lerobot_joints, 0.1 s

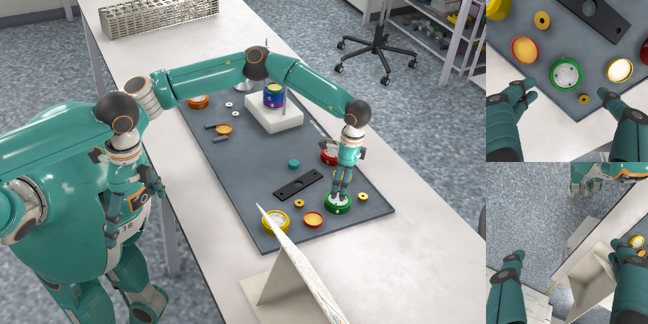R joints -12 146 63 97 -36 100 141, 319 -191 367, 0 0 -100, 1 100 0, 126, tips 0 -75 146, 12 74 147, -12 74 147. L joints 111 61 -112 58 -58 79 106, 590 368 98, -1 -1 -100, -7 100 -1, 93, tips 0 56 146, 12 -54 147, -12 -54 147. Torso joints 472. Base. Camera 805 -742 1108, -32 69 -65, 90 44 1
{"right_j1.pos": -12.2, "right_j2.pos": 145.7, "right_j3.pos": 62.5, "right_j4.pos": 97.1, "right_j5.pos": -35.9, "right_j6.pos": 99.8, "right_j7.pos": 141.2, "right_grip.pos": 100, "right_thumb_x.pos": 0.0, "right_thumb_y.pos": -74.9, "right_thumb_z.pos": 145.6, "right_index_x.pos": 11.5, "right_index_y.pos": 73.6, "right_index_z.pos": 146.7, "right_middle_x.pos": -11.5, "right_middle_y.pos": 73.6, "right_middle_z.pos": 146.7, "left_j1.pos": 111.1, "left_j2.pos": 61.0, "left_j3.pos": -111.9, "left_j4.pos": 57.8, "left_j5.pos": -58.4, "left_j6.pos": 78.7, "left_j7.pos": 105.9, "left_grip.pos": 74, "left_thumb_x.pos": 0.0, "left_thumb_y.pos": 55.9, "left_thumb_z.pos": 145.8, "left_index_x.pos": 11.5, "left_index_y.pos": -54.4, "left_index_z.pos": 146.9, "left_middle_x.pos": -11.5, "left_middle_y.pos": -54.1, "left_middle_z.pos": 146.9, "t1.pos": 471.8, "forward.pos": 0.0, "left.pos": 0.0, "turn_left.pos": 0.0}

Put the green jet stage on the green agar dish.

{"right_j1.pos": -12.1, "right_j2.pos": 145.7, "right_j3.pos": 62.6, "right_j4.pos": 97.2, "right_j5.pos": -35.9, "right_j6.pos": 99.8, "right_j7.pos": 141.3, "right_grip.pos": 100, "right_thumb_x.pos": 0.0, "right_thumb_y.pos": -74.9, "right_thumb_z.pos": 145.6, "right_index_x.pos": 11.5, "right_index_y.pos": 73.6, "right_index_z.pos": 146.8, "right_middle_x.pos": -11.5, "right_middle_y.pos": 73.6, "right_middle_z.pos": 146.8, "left_j1.pos": 109.3, "left_j2.pos": 60.7, "left_j3.pos": -111.9, "left_j4.pos": 58.1, "left_j5.pos": -58.7, "left_j6.pos": 76.6, "left_j7.pos": 106.5, "left_grip.pos": 74, "left_thumb_x.pos": 0.0, "left_thumb_y.pos": 56.4, "left_thumb_z.pos": 145.7, "left_index_x.pos": 11.5, "left_index_y.pos": -54.4, "left_index_z.pos": 146.8, "left_middle_x.pos": -11.5, "left_middle_y.pos": -54.1, "left_middle_z.pos": 146.8, "t1.pos": 471.8, "forward.pos": -0.1, "left.pos": 0.1, "turn_left.pos": 0.0}
